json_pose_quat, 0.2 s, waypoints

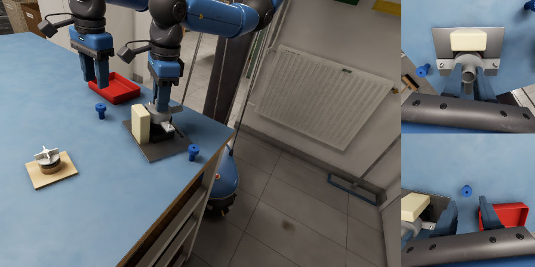R 617 -159 122, 0 1 -100, -14 -99 -1, 42. L 586 19 109, 0 0 -100, -66 -75 0, 25. Base. Camera 1025 274 418, -76 -23 -61, -41 90 17
{"right": {"position": [0.617, -0.159, 0.122], "rotation": [0.003, -0.998, 0.069, -0.001], "gripper": 0.042}, "left": {"position": [0.586, 0.019, 0.109], "rotation": [0.001, 0.936, -0.353, 0.000], "gripper": 0.025}, "base": [0.000, 0.000, 0.000]}

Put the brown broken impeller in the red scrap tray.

{"left": {"position": [0.586, 0.019, 0.118], "rotation": [0.001, 0.936, -0.353, 0.001], "gripper": 0.015}}
